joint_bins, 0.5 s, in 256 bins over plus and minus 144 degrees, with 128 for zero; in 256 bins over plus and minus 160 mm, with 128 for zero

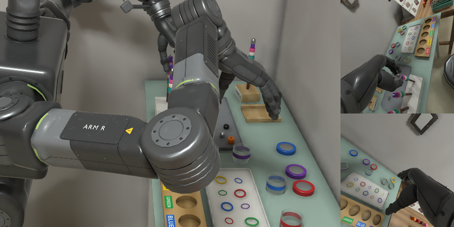R joints 110 35 -72 114 -107 101 -106, 470 -98 1055, 0 0 -100, 100 0 0, 96, tips 15 -12 123, 21 106 124, 4 106 125, -13 107 122, -28 104 102. L joints 136 90 -113 129 104 -66 -5, 365 291 961, 0 0 -100, -70 71 0, 18, tips 15 -30 124, 24 -64 126, 6 -63 126, -10 -41 59, -21 -39 54. Torso joints 208. Base. Camera 235 -1071 1584, 8 87 -48, 100 -7 4

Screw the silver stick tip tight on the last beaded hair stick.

128 128 128 128 128 128 128 255 128 128 128 128 128 128 128 128 128 128 128 128 128 128 128 134 118 123 139 105 112 192 50 128 128 128 128 128 128 129 128 128 128 128 131 128 128 130 127 128 128 128
